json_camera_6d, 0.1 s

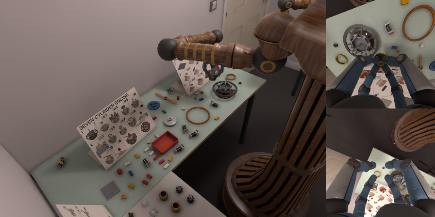R 722 -404 1547, 9 71 70, -90 36 -26, 43, tips 0 -32 179, 32 0 179, 0 31 179, -32 0 179. L 335 -223 1597, 8 72 69, -28 68 -68, 14, tips 0 18 178, 16 0 179, 0 -16 178, -17 0 179. Base. Camera 1965, -9 -71 -70
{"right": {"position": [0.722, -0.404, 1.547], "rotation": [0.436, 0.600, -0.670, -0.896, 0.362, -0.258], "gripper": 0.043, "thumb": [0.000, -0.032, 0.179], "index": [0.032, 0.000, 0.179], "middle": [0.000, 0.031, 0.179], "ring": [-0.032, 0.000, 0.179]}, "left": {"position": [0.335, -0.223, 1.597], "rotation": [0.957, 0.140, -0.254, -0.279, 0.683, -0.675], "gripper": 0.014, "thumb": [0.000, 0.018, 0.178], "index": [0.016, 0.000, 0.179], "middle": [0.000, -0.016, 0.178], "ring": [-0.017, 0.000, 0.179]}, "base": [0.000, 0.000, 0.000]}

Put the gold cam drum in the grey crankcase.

{"right": {"position": [0.722, -0.404, 1.547], "rotation": [0.436, 0.601, -0.670, -0.896, 0.363, -0.257], "gripper": 0.043, "thumb": [0.000, -0.032, 0.179], "index": [0.032, 0.000, 0.179], "middle": [0.000, 0.032, 0.179], "ring": [-0.032, 0.000, 0.179]}, "left": {"position": [0.380, -0.250, 1.588], "rotation": [0.852, 0.310, -0.422, -0.517, 0.628, -0.582], "gripper": 0.001, "thumb": [0.000, 0.008, 0.172], "index": [-0.001, 0.000, 0.168], "middle": [0.000, 0.000, 0.169], "ring": [0.000, 0.000, 0.169]}, "base": [0.000, 0.000, 0.000]}
